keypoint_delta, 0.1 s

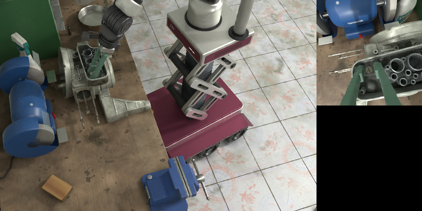R -209 1041 843, -40 91 -12, -30 -1 95, 21. Camera 1244, 3 83 56, 100 -3 0

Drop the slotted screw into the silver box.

R500487500
